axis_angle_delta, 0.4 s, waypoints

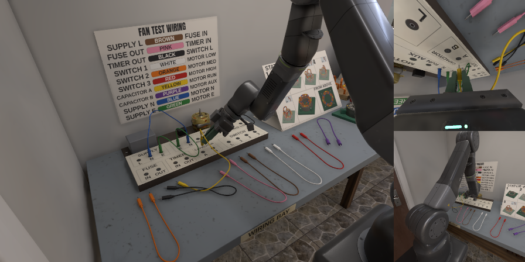R 636 107 906, 34 60 -72, -87 49 1, 11. Base. Camera 30 431 1335, 78 -38 -49, -48 -88 -9

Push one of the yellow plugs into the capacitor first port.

position: 0.2 0.2 -0.8; rotation: -0.83 -0.56 -0.03 0.3; gripper: 0.0
base: 0.0 0.0 0.0
